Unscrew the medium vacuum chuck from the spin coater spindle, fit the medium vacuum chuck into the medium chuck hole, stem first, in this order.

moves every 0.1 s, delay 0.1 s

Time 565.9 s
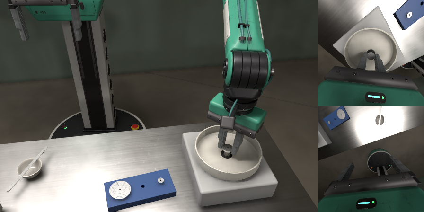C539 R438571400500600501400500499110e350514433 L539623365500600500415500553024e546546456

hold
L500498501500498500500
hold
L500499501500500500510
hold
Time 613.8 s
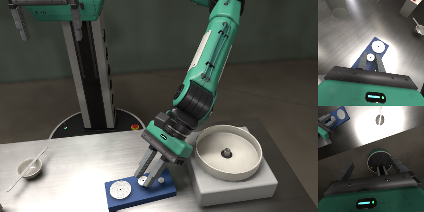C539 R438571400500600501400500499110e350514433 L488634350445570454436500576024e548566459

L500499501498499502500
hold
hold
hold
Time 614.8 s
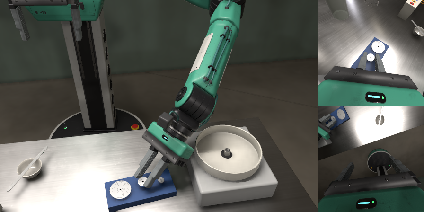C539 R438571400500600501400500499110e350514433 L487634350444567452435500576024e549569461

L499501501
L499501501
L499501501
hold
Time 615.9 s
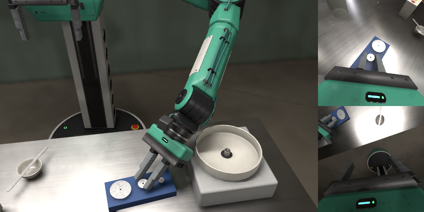C539 R438571400500600501400500499110e350514433 L487636350444567452435500576024e548570461

L499501501
hold
hold
hold
L499500501500501500510
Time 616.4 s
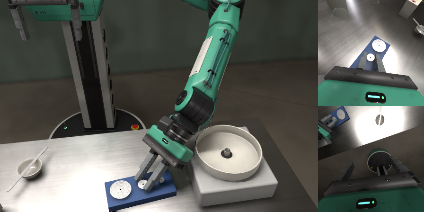C539 R438571400500600501400500499110e350514433 L487637350443567451435500576024e548571461

L499499501500500500508
hold
L499498502
L499497502
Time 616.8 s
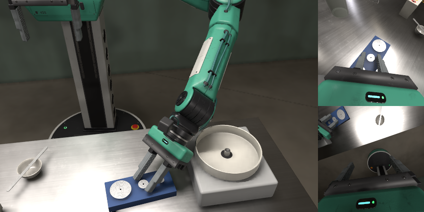C539 R438571400499600501400500499110e350514433 L487637350443567451435500576034e548571461

L499491501
L500483501500501500526
L502472503e504486502
L505462506500500500500e508479505
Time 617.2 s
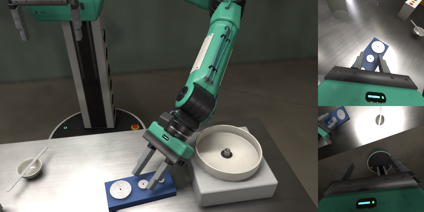C539 R438571400500600501400500499110e350514433 L488633350443567452435500576053e549569461

L509457510e511479510
L512459513e512482513
L511467512
L508478509
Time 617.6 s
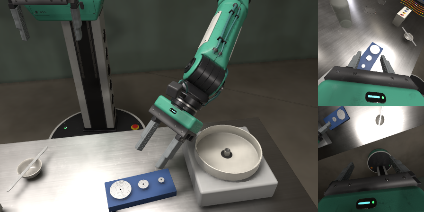C539 R438571401500600501400500499110e350514433 L492616354443567452435500576060e554560466

L504488505
hold
hold
hold
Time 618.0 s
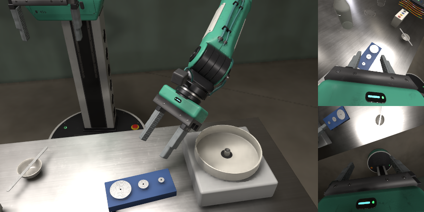C539 R438571400500600501400500499110e350514433 L494612355443567452435500576060e556558469

hold
hold
hold
hold
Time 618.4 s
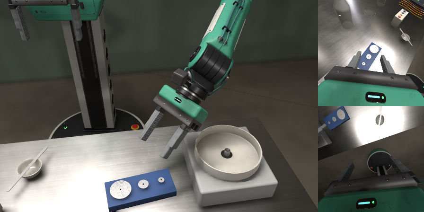C539 R438571400500600501400500499110e350514433 L494612355443567452435500576060e556558469

hold
hold
hold
hold
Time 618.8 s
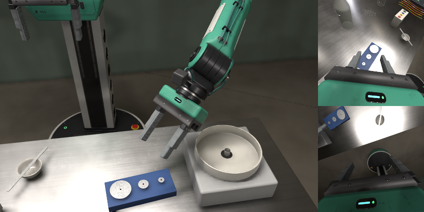C539 R438571400500600501400500499110e350514433 L494612355443567452435500576060e556558469

done
